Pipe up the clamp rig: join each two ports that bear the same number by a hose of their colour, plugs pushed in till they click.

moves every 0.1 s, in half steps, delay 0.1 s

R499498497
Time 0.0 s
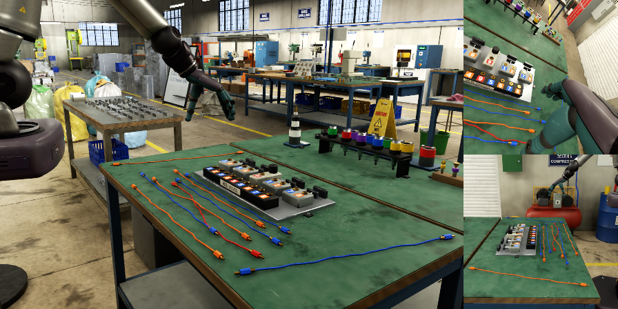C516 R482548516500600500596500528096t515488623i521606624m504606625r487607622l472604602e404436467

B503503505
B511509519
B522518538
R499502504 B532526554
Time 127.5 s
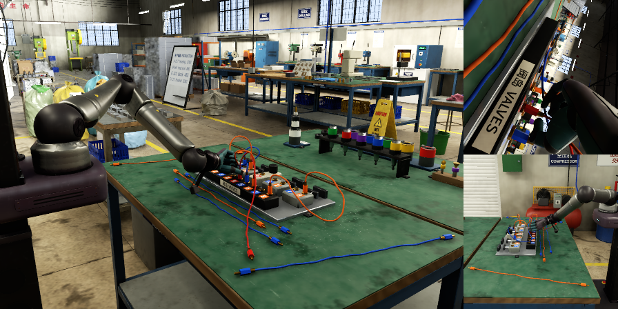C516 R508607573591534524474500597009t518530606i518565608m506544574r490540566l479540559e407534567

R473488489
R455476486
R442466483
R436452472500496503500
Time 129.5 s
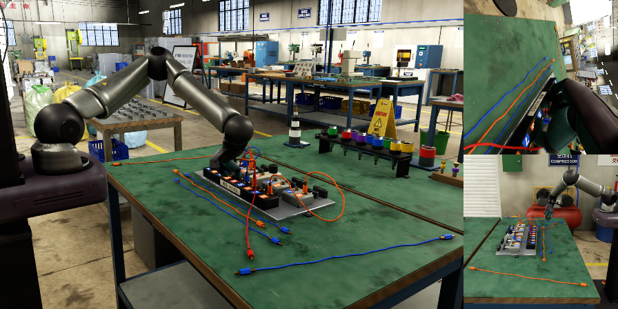C516 R499599526530588536424500564009t518530606i518565608m506544574r490540566l479539560e446511540

R520504414465466524500e554488433
R520502414464464522500e549492437
R520504414462464520500e543504449
R520506414461466519500e541512456
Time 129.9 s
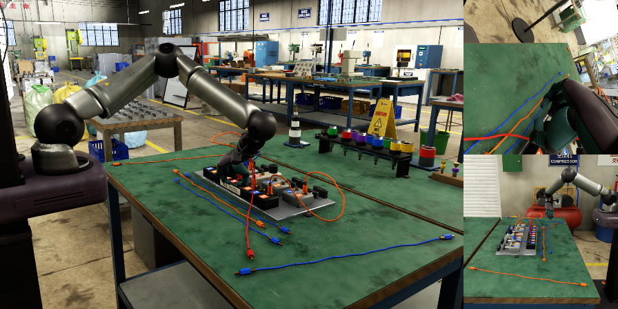C516 R501600513513596523413500549009t518530606i518565608m506544574r490540566l479539560e454510530

R518510415463466518500e539526468
R518516415461466516500e534540482
R518520415460466514500
R518526415460466512500
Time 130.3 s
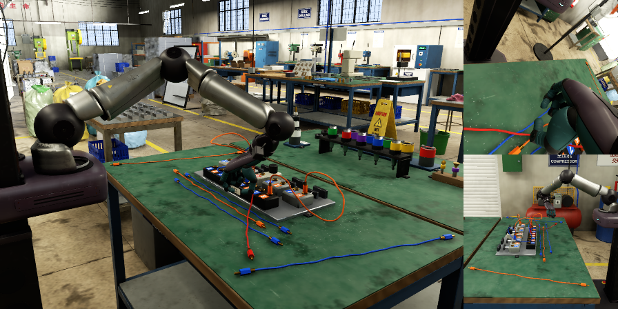C516 R504602499501600505405500532009t518530606i518565608m506544574r490540566l479539560e459515526

R518530415459466510500
R517532416459466507500
R517534416458466506500
R517538416458466503500e507580525
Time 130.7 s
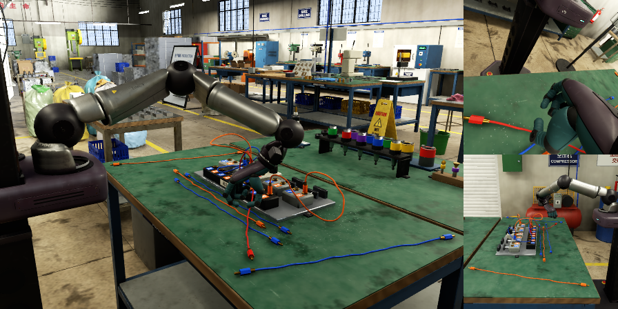C516 R507607485497599483401500514009t518530606i518565608m506544574r490540566l479539560e463524527

R517544416457466501500e504586527
R514554426462470500500e503584523
R511566444472476500500
R506562464482484500500
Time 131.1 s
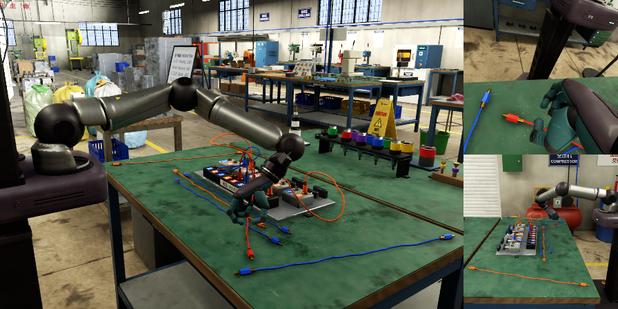C516 R509615472501593463400500498009t518530606i518565608m506544574r490540566l479539560e463536530

R503544482
hold
hold
hold
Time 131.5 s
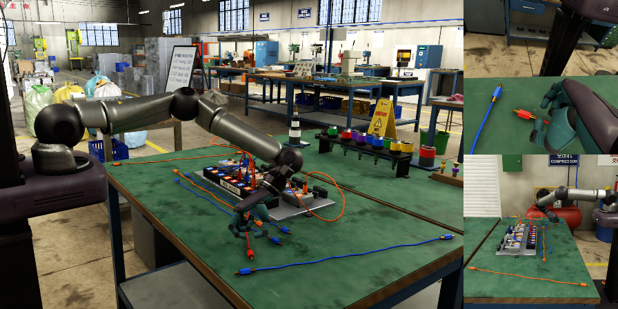C516 R510620470502591459400500494009t518530606i518565608m506544574r490540566l479539560e464541531

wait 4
R497498500
hold
hold
hold
R495520488500494500500
R494538477500490500500
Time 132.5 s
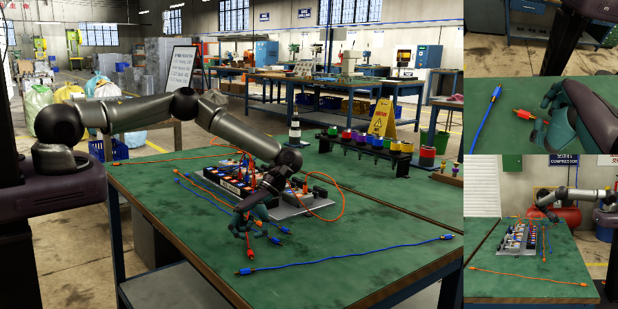C516 R510620470502591459400500494009t518530606i518565608m506544574r490540566l479539560e464541531

R493550475500490500500
R495546481500492500500
R497532490
hold
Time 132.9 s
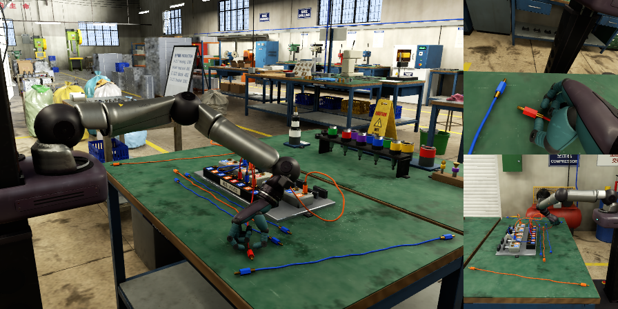C516 R509628467504591459401500489009t518530606i518565608m506544574r490540566l479539560e464545531

hold
hold
Rt499504500i500495500
hold
hold
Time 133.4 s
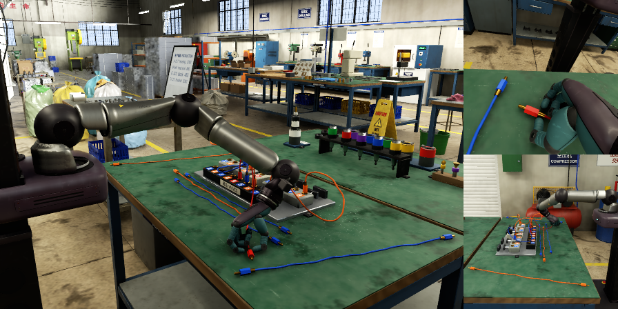C516 R509629467504591459401500489006t518531606i518562608m506544574r490540566l479539560e464546531

Rt500502500i501495500
Ri501495500
Rt500502500i501495500
Rt499503500i500495500
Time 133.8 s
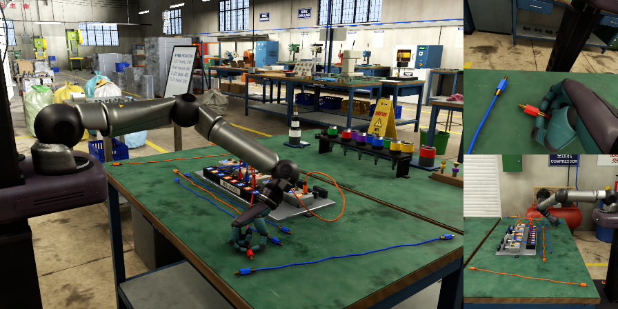C516 R509629467504591459401500489001t518534606i519557608m506544574r490540566l479539560e464546531

Rt500500499i500499499l500500499
Rt500502498i500497498m500500497r500500497l500500498
Rl501500497
Rt500504499m500500497r500500497
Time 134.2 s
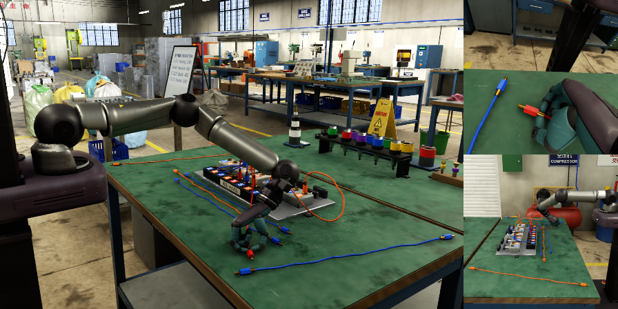C516 R509629467504591459401500489000t518534605i519556607m506544572r490540565l479539559e464546531

Rm500500497r500500497l501500497
hold
Rm500500497r500500497l500500498
hold
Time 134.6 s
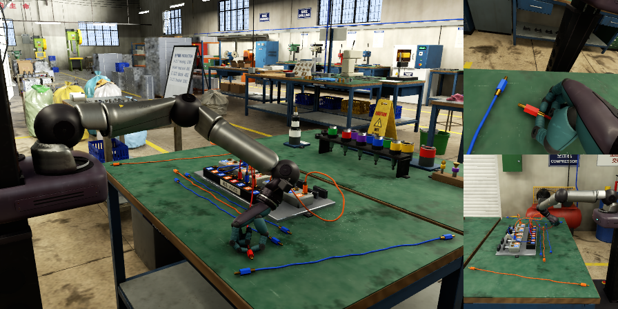C516 R509629467504591459401500489000t518535606i519556607m506544569r490540561l479539555e464546531

Rm500500497r500501498l500501498
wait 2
R499494498m500501498r499501499l500501499
R499486498
R499478498
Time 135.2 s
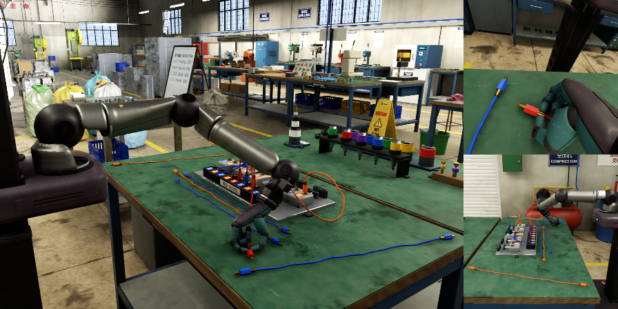C516 R509628467504591460401500489000t518535606i519556607m506545564r490541559l479541553e464545531

R500474500t500502499m500500501r500501499
R497474500i500497499m500499502r500501500l500500501
R497476500m500499503r500501501
Rr500500502
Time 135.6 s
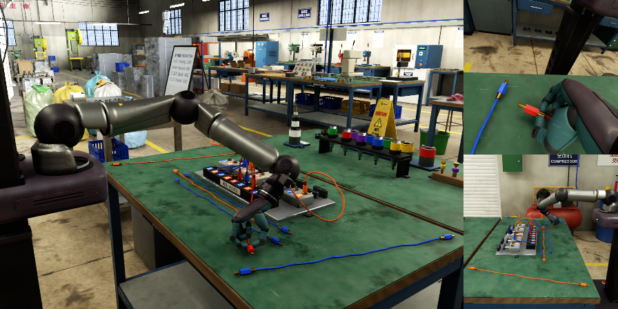C516 R509625467504591460401500489000t518535606i519555608m506544566r490542559l478541553e464543531

Rm500500502l501499501
hold
hold
hold
R501486514507506499500t500505498i501495498l500500501
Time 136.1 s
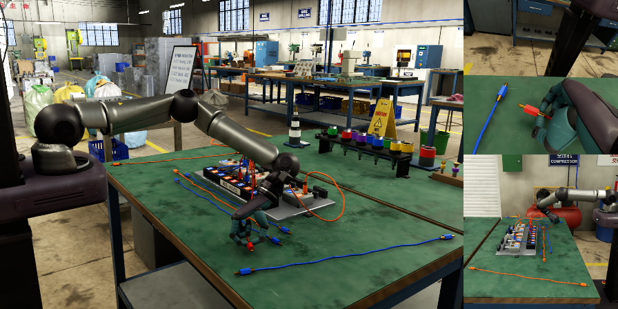C516 R509623467504591459401500489000t518535606i519555608m506544568r490541560l479540554e463543531

R504472530516514500500t501509496i502492496m500500499l500501500
R506456549527522501500t501512494i502489494m500501498r500501498l500501498
R507446562535528502500i502490494m500500497
R507440572538532500500t502512494i501489493m500500497r500501497l500501498
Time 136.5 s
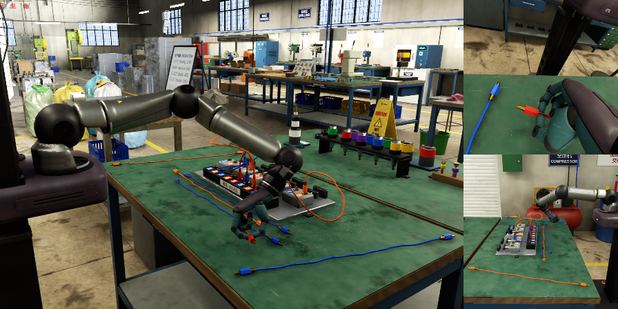C516 R510619473501595469400500498000t517536606i521554607m506544566r490542559l478541553e465537528

R507438575542534497500m500501497l500501498
R508438576543534496500t503514492i503487492r500501498
R507436575542534494500t502513493i502488493
R508436576542532494500t502515491i503486491
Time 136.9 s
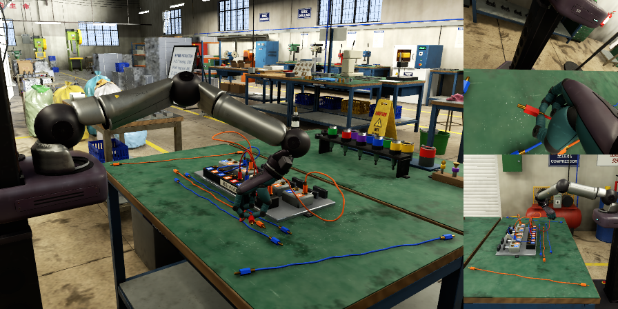C516 R511609486499600491401501516000t517537606i519553607m507545563r490543556l478542551e465527523

R507436575542532491500t502512494i502489494
R507438575541534490500e489424465
R507438575541534487500t503514492i503487492e482418466
R507436575540534486500t502512494i502489493e477418469
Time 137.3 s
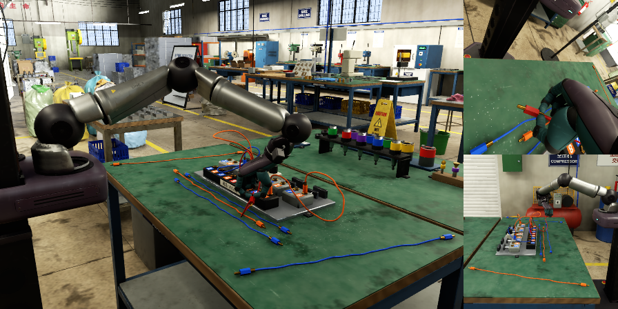C516 R513601497503599509405500531000t517537606i519553608m507545563r490543556l478542551e464519520

R507436575539534484500
R505436576537534482500
R506438577536534481500
R506440580536534478500
